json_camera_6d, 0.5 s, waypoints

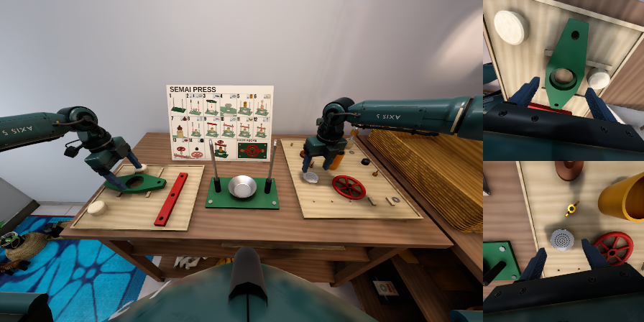R 261 22 568, 1 74 67, 99 -11 11, 69. L -377 48 546, 21 74 64, 2 -65 76, 89. Base. Head 2 42. Camera 466, 0 -74 -67
{"right": {"position": [0.261, 0.022, 0.568], "rotation": [-0.158, -0.660, 0.734, 0.987, -0.114, 0.111], "gripper": 0.069}, "left": {"position": [-0.377, 0.048, 0.546], "rotation": [-0.978, 0.140, 0.152, 0.024, -0.654, 0.756], "gripper": 0.089}, "base": [0.000, 0.000, 0.000], "head": [0.027, 0.732]}

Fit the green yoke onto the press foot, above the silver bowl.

{"right": {"position": [0.262, 0.023, 0.567], "rotation": [-0.158, -0.661, 0.734, 0.987, -0.114, 0.111], "gripper": 0.069}, "left": {"position": [-0.377, 0.073, 0.566], "rotation": [-0.980, 0.137, 0.142, 0.014, -0.670, 0.742], "gripper": 0.048}, "base": [0.000, -0.001, 0.000], "head": [0.021, 0.735]}
